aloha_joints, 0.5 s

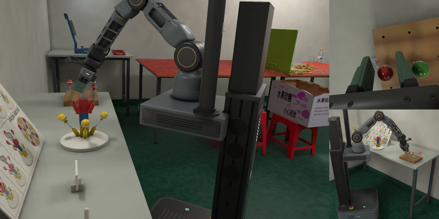R joints 3 42 99 48 26 96, 600 34 83, 35 31 -88, 65 -76 -1, 40. Torso joints 515. Base. Camera -281 1031 394, 38 -88 -30, -91 -41 5
[0.051, 0.727, 1.736, 0.833, 0.455, 1.667, 0.42, 0.515, 0.000, 0.000, 0.000]

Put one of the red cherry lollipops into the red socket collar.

[0.050, 0.745, 1.735, 0.860, 0.442, 1.638, 0.24, 0.515, 0.000, 0.000, 0.000]
